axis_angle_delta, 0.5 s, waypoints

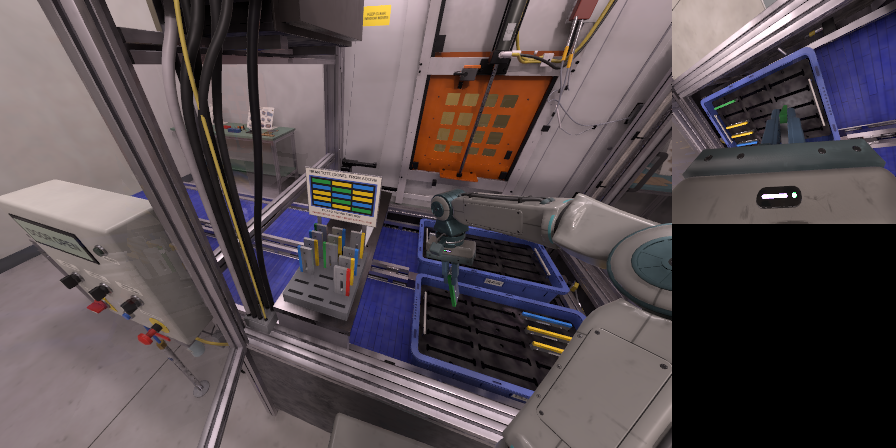R 508 -20 1118, -17 -25 -95, 35 89 -30, 9. Base. Head 16 35. Camera 8 174 1615, 78 23 -58, 28 -96 0

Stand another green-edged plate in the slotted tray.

position: 6.8 -12.9 -5.1; rotation: -0.25 0.46 0.85 52.2; gripper: 0.0
base: 0.0 0.0 0.0
head: -0.1 0.0
